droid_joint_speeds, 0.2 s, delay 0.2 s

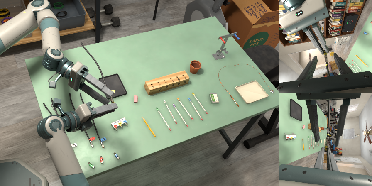R joints 72 24 -55 136 -153 95 -16, 622 -3 1109, 86 39 -32, 39 -10 92, 11. L joints 91 49 -81 137 -150 51 -22, 609 39 1117, 73 -65 -22, -14 18 -97, 66. Torso joints 611. Camera 473 -627 2071, 22 56 -80, 97 -22 11

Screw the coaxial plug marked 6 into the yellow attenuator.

[0.00, 0.00, 0.00, 0.00, 0.00, 0.00, 0.00, 1.00, 0.13, 0.11, 0.06, 0.18, 0.16, 0.09, 0.03, 0.49, 0.000]
